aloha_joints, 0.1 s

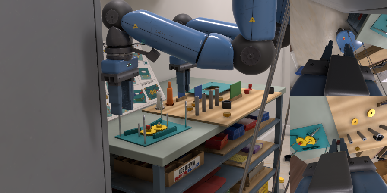R joints -5 0 101 0 -100 17, 435 -187 112, 0 -1 -100, -22 -98 1, 13. L joints 14 -7 119 0 -112 -14, 370 289 173, 0 0 -100, 0 -100 0, 39. Torso joints 833. Base. Camera -204 1116 451, 51 -83 -24, -86 -51 -4
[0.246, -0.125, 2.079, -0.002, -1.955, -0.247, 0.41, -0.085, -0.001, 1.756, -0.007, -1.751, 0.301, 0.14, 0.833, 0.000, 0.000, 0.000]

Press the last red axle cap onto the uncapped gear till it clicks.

[0.247, -0.125, 2.079, -0.001, -1.955, -0.248, 0.41, -0.224, 0.036, 1.725, 0.000, -1.758, 0.441, 0.00, 0.833, 0.000, 0.000, 0.000]
